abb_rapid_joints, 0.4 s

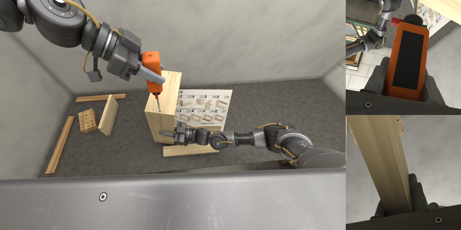R joints 40 30 -101 96 19 17 42, 395 46 166, 18 98 1, -98 18 0, 18. L joints 112 40 -84 133 -43 10 116, 396 26 531, 7 -76 -65, 100 9 -1, 42. Torso joints 863. Base. Camera 118 -3 764, 53 -2 -85, -3 -100 0
T_ROB_R: MoveAbsJ [40.3,30.2,-101.3,96.3,19.3,17.5,42.0], vmax, fine, tool0;
T_ROB_R: g_MoveTo 17.9;
T_ROB_L: MoveAbsJ [112.0,39.6,-84.4,133.1,-42.8,10.3,115.8], vmax, fine, tool0;
T_ROB_L: g_MoveTo 41.7;
Set_torso [863.1];
Set_base [0.0,0.0,0.0];

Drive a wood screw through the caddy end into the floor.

T_ROB_R: MoveAbsJ [40.5,30.0,-101.4,96.2,19.0,17.6,42.3], vmax, fine, tool0;
T_ROB_R: g_MoveTo 0.2;
T_ROB_L: MoveAbsJ [111.4,39.6,-84.6,133.2,-42.7,10.0,115.1], vmax, fine, tool0;
T_ROB_L: g_MoveTo 31.8;
Set_base [-0.1,0.0,0.0];
